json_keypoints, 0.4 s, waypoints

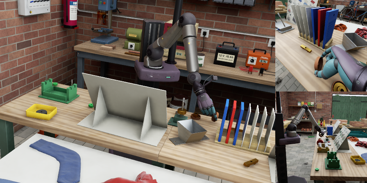R 616 242 49, 10 53 -84, 98 -19 0, 33, tips 15 13 125, 15 77 125, 6 45 63, -10 42 56, -22 42 51. Base. Camera 1991 -454 733, -91 17 -37, 15 98 9
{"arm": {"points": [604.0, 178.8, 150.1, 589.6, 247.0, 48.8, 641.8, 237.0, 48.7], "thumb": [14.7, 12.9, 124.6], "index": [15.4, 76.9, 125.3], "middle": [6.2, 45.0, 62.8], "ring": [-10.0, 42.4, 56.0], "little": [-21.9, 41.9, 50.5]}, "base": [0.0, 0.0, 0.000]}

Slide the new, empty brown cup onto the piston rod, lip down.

{"arm": {"points": [594.8, 151.2, 123.2, 592.5, 242.4, 43.0, 629.8, 235.2, 42.8], "thumb": [16.0, 25.4, 123.4], "index": [16.4, 65.7, 124.3], "middle": [6.2, 45.0, 62.7], "ring": [-10.2, 42.6, 55.8], "little": [-21.5, 41.9, 50.5]}, "base": [0.2, 0.0, 0.000]}
